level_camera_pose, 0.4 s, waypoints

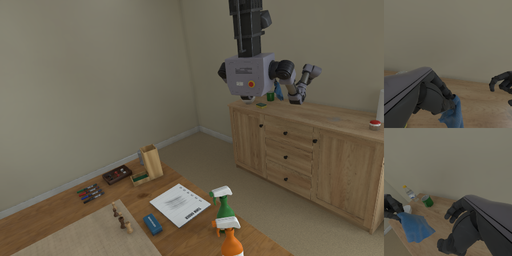R 828 629 2102, -70 62 34, 58 22 78, 45, tips 15 17 124, 23 77 125, 5 77 125, -11 40 66, -27 38 60. L 687 619 2233, 47 69 -55, -65 -14 -74, 0, tips 14 -38 125, 21 -50 126, 5 -49 127, -12 -43 56, -28 -40 51. Base. Camera 1737, -6 39 92, 99 16 0
R707657776430562534558522578045t500500500i500500500m500500500r500500500l500500500 L672655808547569445435486426000t500500500i500500500m500500500r500500500l500500500 B500500500

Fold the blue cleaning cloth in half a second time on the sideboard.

R710661770427545551563515576045i500499500l500500499 L668649811532584457434488426000t505463482i498519491m500519488r500501500
